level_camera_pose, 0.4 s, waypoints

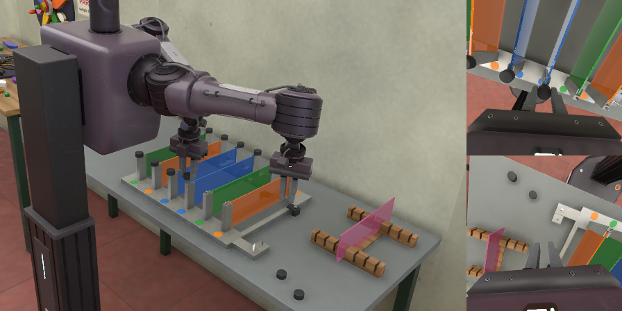R 192 710 1221, 0 100 0, -95 0 32, 16. L -98 748 1392, -1 100 0, 88 1 -48, 26. Base. Camera 891, 2 44 90, 100 -6 0
R548677555500600500405500532016 L475687598499600500588501452026 B500500500

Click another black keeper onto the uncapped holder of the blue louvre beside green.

L476687597500600500588500452000
